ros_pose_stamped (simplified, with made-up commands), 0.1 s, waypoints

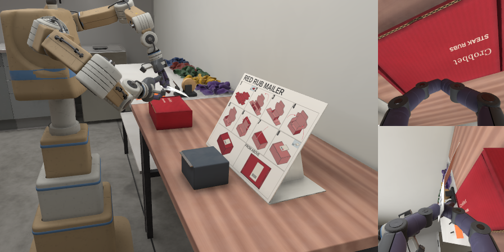R 417 -121 181, 66 73 -16, -16 -7 -98, 0, tips 0 -7 145, 0 4 146. L 459 6 137, 32 -12 -94, 35 94 0, 0, tips 0 6 142, 0 -5 143. Base. Camera 199 -1402 502, 23 91 -35, 97 -24 0
right_pose: {position: {x: 0.4172, y: -0.1210, z: 0.1809}, orientation: {x: -0.701, y: 0.299, z: -0.213, w: 0.611}}
right_gripper: {position: 0.0000}
right_thumb: {thumb_x: 0.0000, thumb_y: -0.0075, thumb_z: 0.1451}
right_index: {index_x: 0.0000, index_y: 0.0044, index_z: 0.1461}
left_pose: {position: {x: 0.4588, y: 0.0059, z: 0.1372}, orientation: {x: 0.174, y: 0.970, z: -0.029, w: 0.170}}
left_gripper: {position: 0.0000}
left_thumb: {thumb_x: 0.0000, thumb_y: 0.0063, thumb_z: 0.1418}
left_index: {index_x: 0.0000, index_y: -0.0047, index_z: 0.1434}
base: {forward: 0.0000, left: 0.0000, turn_left: 0.000}

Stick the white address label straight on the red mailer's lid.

right_pose: {position: {x: 0.4173, y: -0.1211, z: 0.1807}, orientation: {x: -0.701, y: 0.297, z: -0.212, w: 0.613}}
right_thumb: {thumb_x: 0.0000, thumb_y: 0.0016, thumb_z: 0.1405}
right_index: {index_x: 0.0000, index_y: -0.0102, index_z: 0.1387}
left_pose: {position: {x: 0.4868, y: -0.0142, z: 0.1660}, orientation: {x: 0.233, y: 0.957, z: -0.042, w: 0.170}}
left_gripper: {position: 0.0239}
left_thumb: {thumb_x: 0.0000, thumb_y: 0.0225, thumb_z: 0.1449}
left_index: {index_x: 0.0000, index_y: -0.0218, index_z: 0.1474}
base: {forward: 0.0000, left: 0.0009, turn_left: 0.000}
